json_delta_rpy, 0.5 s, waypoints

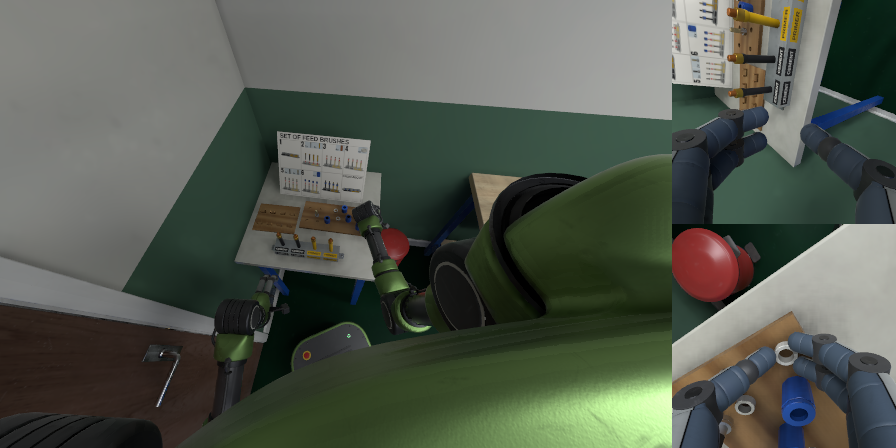R 490 -345 31, 0 1 -100, -54 84 0, 11, tips 0 -15 145, 12 12 146, -12 14 147. L 350 92 193, 67 -33 -66, -60 29 -75, 26, tips 0 22 145, 12 -21 147, -12 -21 147. Base. Head -22 60. Camera 94 -26 924, 46 -19 -87, -38 -92 0

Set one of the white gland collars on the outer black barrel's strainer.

{"right": {"position": {"x": 4.4, "y": 63.1, "z": 70.0}, "rotation": {"roll": -0.9, "pitch": -2.1, "yaw": 7.3}, "grip": 0.00, "thumb": {"thumb_x": 0.0, "thumb_y": 2.8, "thumb_z": -0.7}, "index": {"index_x": 0.0, "index_y": -0.8, "index_z": -0.4}, "middle": {"middle_x": 0.0, "middle_y": -2.8, "middle_z": -0.8}}, "left": {"position": {"x": -0.2, "y": -0.2, "z": 0.6}, "thumb": {"thumb_x": 0.0, "thumb_y": 0.6, "thumb_z": 0.6}, "index": {"index_x": 0.0, "index_y": 0.0, "index_z": 0.4}, "middle": {"middle_x": 0.0, "middle_y": 0.0, "middle_z": 0.4}}, "base": {"forward": 0.3, "left": 0.8, "turn_left": 0.0}, "head": {"pan": 0.2, "tilt": -0.1}}
